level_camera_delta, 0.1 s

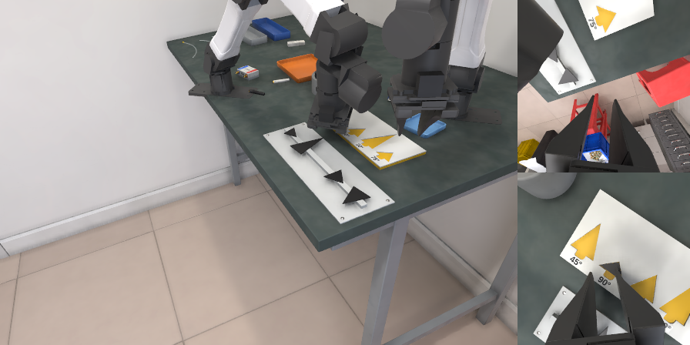R 143 417 742, 9 93 36, 92 6 -38, 30. L 215 320 506, 0 99 -13, 98 -2 -18, 27. Camera 446, -5 61 79, 100 9 0

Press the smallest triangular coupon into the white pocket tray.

R479477488498500498514 L500500500500500500501
